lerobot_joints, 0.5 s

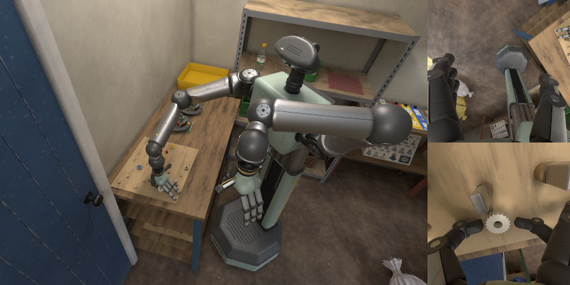R joints 74 27 -104 66 -65 -3 7, 588 -208 12, -1 3 -100, -54 84 3, 44, tips 0 -31 129, 23 100 132, 0 30 131, -23 102 129. L joints 155 32 -138 101 -78 49 -129, 494 266 508, 0 0 -100, 0 -100 0, 126, tips 0 76 145, 23 -74 147, 0 -74 147, -23 -74 147. Torso joints 844. Base. Camera 809 546 1135, -42 -58 -70, -85 52 8
{"right_j1.pos": 74.5, "right_j2.pos": 26.7, "right_j3.pos": -104.2, "right_j4.pos": 65.7, "right_j5.pos": -64.6, "right_j6.pos": -2.6, "right_j7.pos": 7.1, "right_grip.pos": 35, "right_thumb_x.pos": 0.0, "right_thumb_y.pos": -31.4, "right_thumb_z.pos": 128.5, "right_index_x.pos": 23.0, "right_index_y.pos": 99.9, "right_index_z.pos": 131.6, "right_middle_x.pos": 0.0, "right_middle_y.pos": 29.9, "right_middle_z.pos": 130.6, "right_ring_x.pos": -23.0, "right_ring_y.pos": 102.4, "right_ring_z.pos": 129.3, "left_j1.pos": 155.2, "left_j2.pos": 31.9, "left_j3.pos": -137.6, "left_j4.pos": 100.8, "left_j5.pos": -78.2, "left_j6.pos": 49.3, "left_j7.pos": -129.1, "left_grip.pos": 100, "left_thumb_x.pos": 0.0, "left_thumb_y.pos": 75.7, "left_thumb_z.pos": 144.9, "left_index_x.pos": 23.0, "left_index_y.pos": -74.0, "left_index_z.pos": 146.6, "left_middle_x.pos": 0.0, "left_middle_y.pos": -74.0, "left_middle_z.pos": 146.6, "left_ring_x.pos": -23.0, "left_ring_y.pos": -74.0, "left_ring_z.pos": 146.6, "t1.pos": 843.7, "forward.pos": 0.0, "left.pos": 0.0, "turn_left.pos": 0.0}

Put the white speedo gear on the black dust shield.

{"right_j1.pos": 74.4, "right_j2.pos": 26.7, "right_j3.pos": -104.2, "right_j4.pos": 65.7, "right_j5.pos": -64.4, "right_j6.pos": -2.6, "right_j7.pos": 7.1, "right_grip.pos": 24, "right_thumb_x.pos": 0.0, "right_thumb_y.pos": -24.4, "right_thumb_z.pos": 128.5, "right_index_x.pos": 23.0, "right_index_y.pos": 103.4, "right_index_z.pos": 128.1, "right_middle_x.pos": 0.0, "right_middle_y.pos": 23.5, "right_middle_z.pos": 130.6, "right_ring_x.pos": -23.0, "right_ring_y.pos": 102.8, "right_ring_z.pos": 129.6, "left_j1.pos": 155.2, "left_j2.pos": 31.9, "left_j3.pos": -137.6, "left_j4.pos": 100.8, "left_j5.pos": -78.2, "left_j6.pos": 49.3, "left_j7.pos": -129.1, "left_grip.pos": 100, "left_thumb_x.pos": 0.0, "left_thumb_y.pos": 75.7, "left_thumb_z.pos": 144.9, "left_index_x.pos": 23.0, "left_index_y.pos": -74.0, "left_index_z.pos": 146.6, "left_middle_x.pos": 0.0, "left_middle_y.pos": -74.0, "left_middle_z.pos": 146.6, "left_ring_x.pos": -23.0, "left_ring_y.pos": -74.0, "left_ring_z.pos": 146.6, "t1.pos": 843.7, "forward.pos": 0.0, "left.pos": 0.0, "turn_left.pos": 0.0}
